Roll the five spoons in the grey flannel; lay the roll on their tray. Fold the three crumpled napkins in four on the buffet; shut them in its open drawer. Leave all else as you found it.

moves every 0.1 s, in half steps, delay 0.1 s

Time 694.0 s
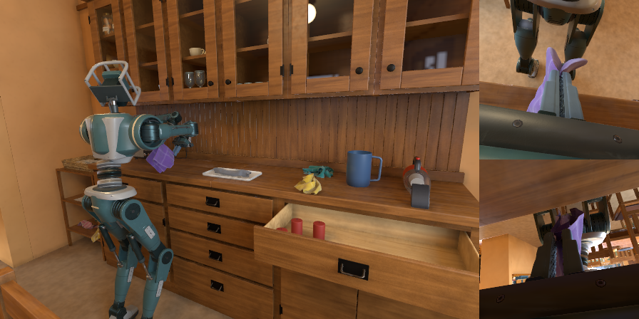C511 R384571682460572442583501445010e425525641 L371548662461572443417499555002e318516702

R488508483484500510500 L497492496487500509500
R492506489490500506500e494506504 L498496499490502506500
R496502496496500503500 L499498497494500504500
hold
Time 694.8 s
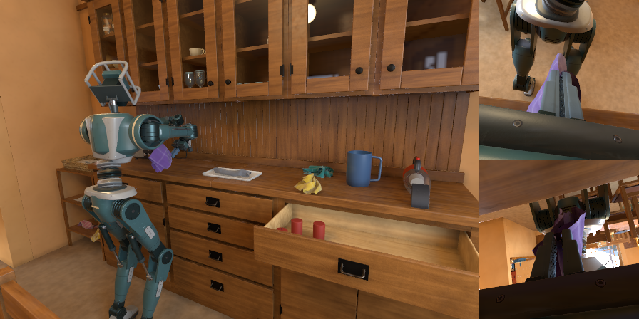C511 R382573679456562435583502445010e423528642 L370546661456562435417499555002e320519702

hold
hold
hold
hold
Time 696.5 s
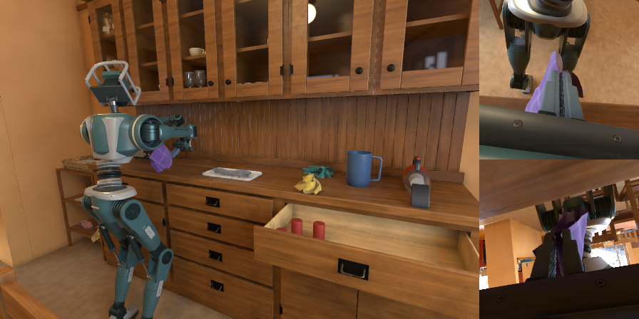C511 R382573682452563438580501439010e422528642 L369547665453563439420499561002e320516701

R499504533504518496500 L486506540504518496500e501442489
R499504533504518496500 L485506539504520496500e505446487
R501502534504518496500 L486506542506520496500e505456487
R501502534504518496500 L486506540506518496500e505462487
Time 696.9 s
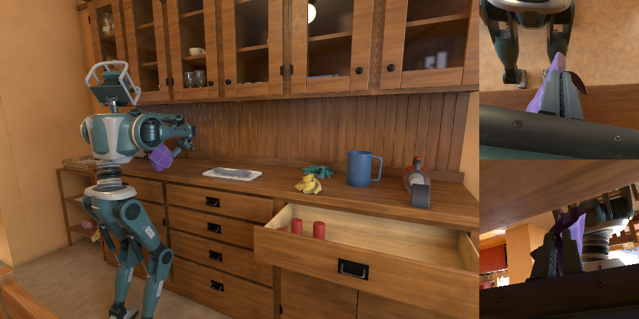C511 R382574689447566447571501430010e420528644 L366548673447567447429500571002e320504699

R502504532504518496500 L488508537504518496500e502468487
R504504524504514496500 L495508527504514496500e506484492
R511506514504508496500 L505510516504508497500e510498494
R523510507504504496500 L517514506504504497500
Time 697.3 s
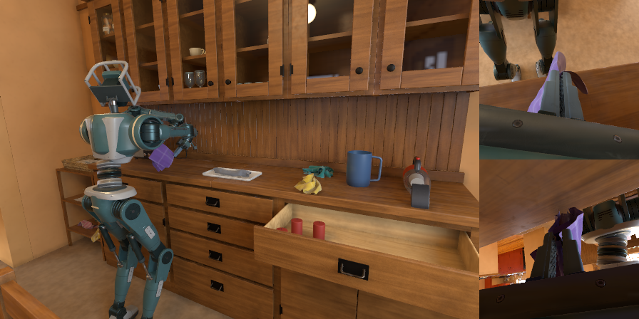C511 R383575695444570455563501422010e418527645 L364550680444570456438499578002e321498697

R534514504504500496500 L527520500504502496500
R538516501504500496500 L533522497505500494500
R538518501504498496500 L534522495504498493500
R536518500505496494500 L532524494506496492500
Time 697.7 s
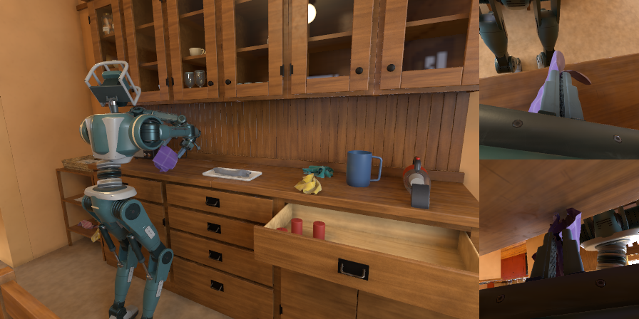C511 R390578695446573458562501422010e419528644 L370554680446573459438499579002e325500695

R534518499506496492500 L530526493506496492500
R536518500507496490500 L531526491506496492500
R536516500506496492500 L534526490506496492500
R536516500506496492500 L533526492506496492500
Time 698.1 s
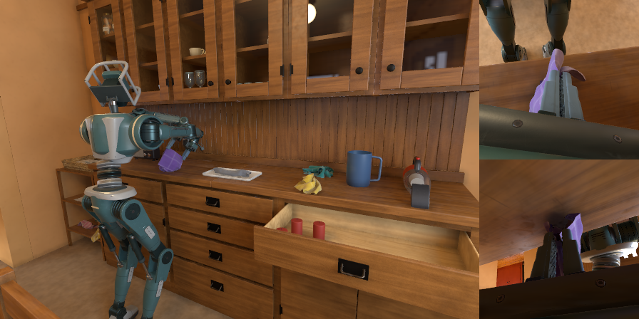C511 R397582695451578460565501424010e421528643 L377560679452578460436499577002e329503694

R536518500506496492500 L531526491506496492500
R532516498509494491500 L530528488509494491500e516502490
R530514497511494492500 L530526486511494492500e514500489
R530510497511494492500 L530524486511494492500e514500489
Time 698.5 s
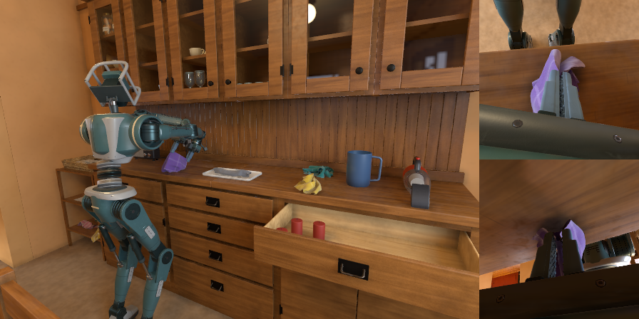C511 R405585695458583463568502426010e424528642 L384566677458583463433499574002e333505692

R531512496511494492500 L530526486511494492500
R530512497511494492500 L530526486512492490500
R529512496511494492500 L530526484512494490500
R527510496513494493500 L528524485511494492500
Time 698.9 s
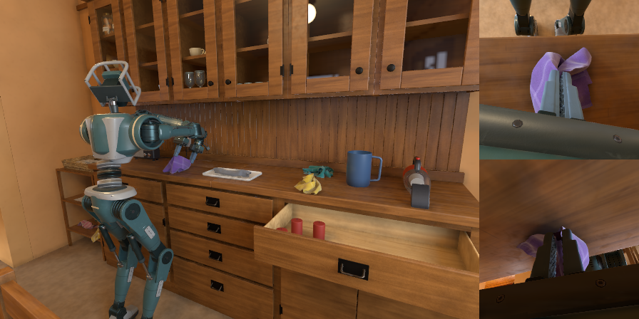C511 R411588694464588468571503430010e430526638 L390571673465588469429497570002e336505689

R528510494513494493500 L527526482511494492500
R526510493513494491500 L527526482513492491500
R522510491513492491500 L525526481513492491500
R522510491513492493500 L525526481513494493500
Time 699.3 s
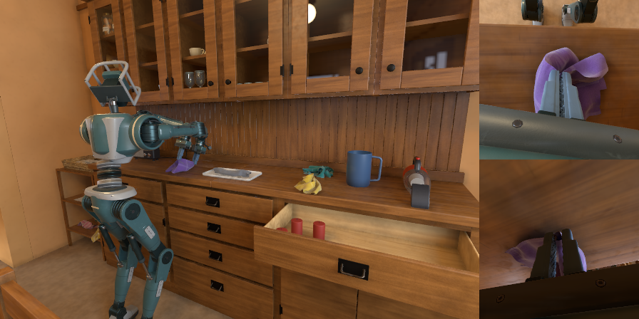C511 R417590693472593475575505434010e436525634 L396577669472593475425495566002e339506687

R522508491513494493500 L525526481513494493500e518496482
R524508492513494491500 L527524482513494491500
R522508491513494491500 L525524481513494491500
R521508490513494493500 L524524479513494493500
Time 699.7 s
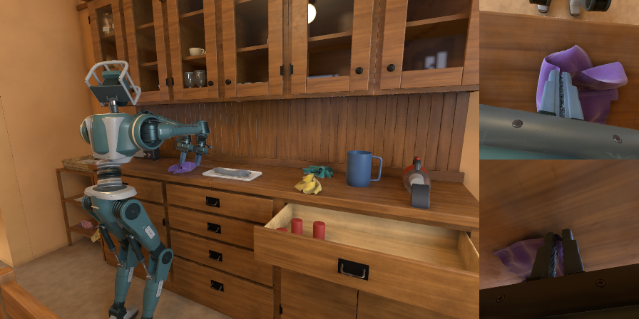C511 R422592691479596483579507439010e442523628 L402582665479596484422493562002e342505684

R520506488514494494500 L523524480514492494500e515516488
R520506488514492494500e524488470 L523524480514492494500e515518488
R520506488513492496500e523488471 L524524479514492494500e517518484
R518506487513494496500 L525524481514494494500e518520482
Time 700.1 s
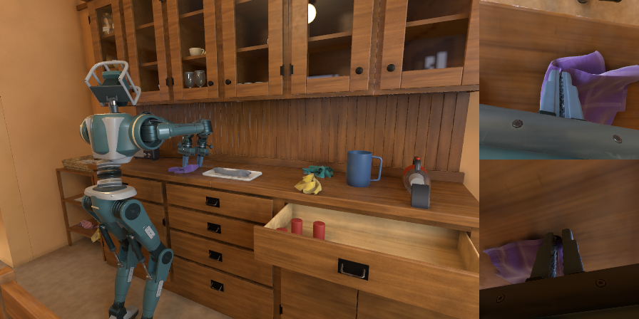C511 R426593688484598492582509444010e448521622 L407588661484598493418491557002e346508680

R518506487514494494500 L525524481514494494500e518524482
R520504488514494494500 L523522480514494494500e518526482
R518504487513496496500 L521520481514496494500e514528485
R512502490511498496500 L515514488509498496500e513524488
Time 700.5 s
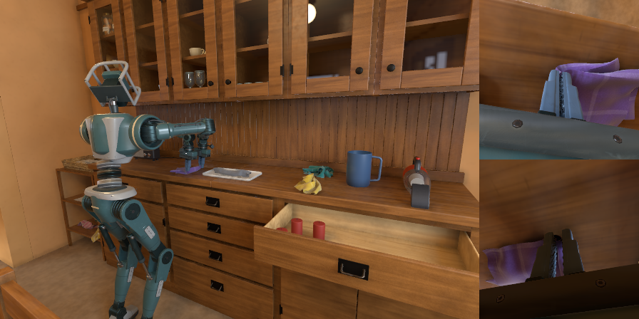C511 R430594685488599502585511449010e453519615 L412593657489599503415489552002e350513676

R507500495 L510508494505498498500e506514492
R504500497503498499500 L504504497
hold
hold
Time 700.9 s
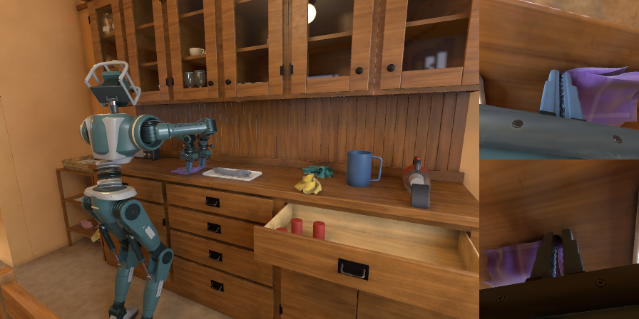C511 R432595684489599506586512450010e455519611 L414594655490599507415488551002e352516674

hold
R499496502498502499500 L497496501
R497488501 L495488502498502499500
R494476504499504497500 L491478504499502497500
R491468504499504497500 L488470505497504496500
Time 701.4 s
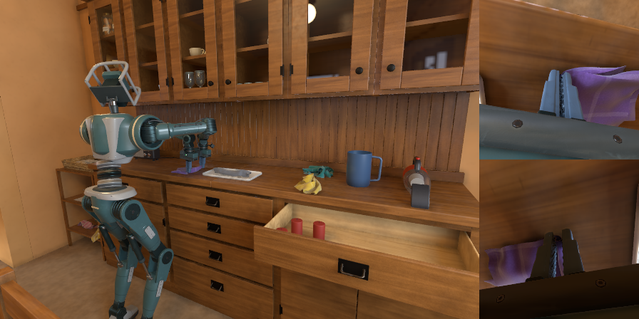C511 R431593684490599506586512450010e455519611 L413593655490599506415489551002e351516675

R487462503497504496500 L486462506497504496500
R487460504497504496500 L483460507497504496500
R484462505496504496500 L481460506497504496500
R481466506495504497500 L479462507
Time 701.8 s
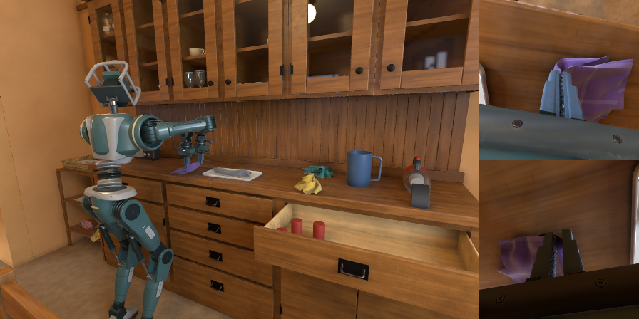C511 R429586685493600505584509447010e454515612 L410586657494600505416492554002e346510680

R476470508493502501500 L475464510496502498500
R473474509492500503500 L474466512e469470522
R470478510490500502500 L471468512499500497500
R470476510490500502500 L472468511499500497500
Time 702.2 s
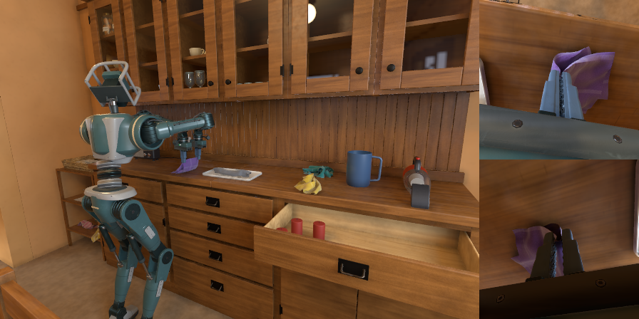C511 R424579687493600500583506445010e451511616 L405578659496600503417495555002e340505685

R470476510492500503500 L472468511496500498500
R470476510492500503500 L472466511496500498500
R471478508490500502500 L472468511
R470480507489500504500 L470468510499500497500
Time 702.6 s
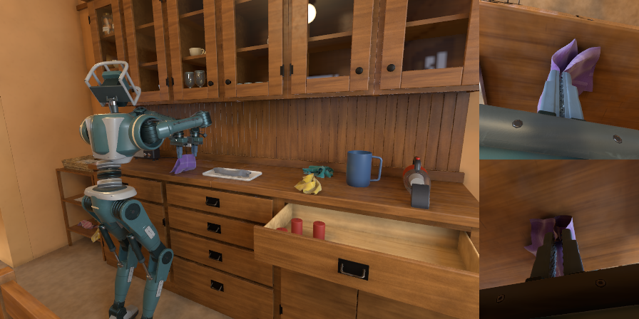C511 R418574689491599493583503445010e446509622 L399571661498600501417498555002e333500690

R466482505488500505500 L469468509
R465482503488500505500 L468468506
R465484503488500505500 L468470506
R465484503487500507500 L467470508498500499500
